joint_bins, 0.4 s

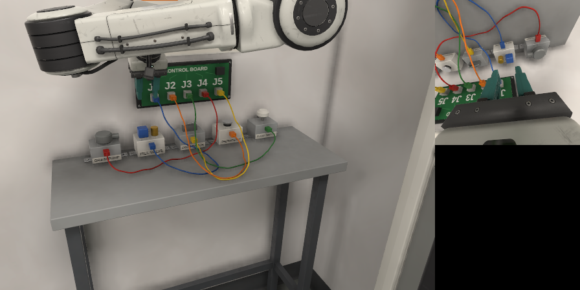R joints -77 82 89 108 -70 -73 -32, 808 155 1078, 40 0 -92, 1 100 0, 34. Torso joints 533. Base. Camera -176 353 1371, 84 -36 -42, -38 -92 2

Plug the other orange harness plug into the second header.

79 126 130 136 118 144 169 92 128 128 128 128
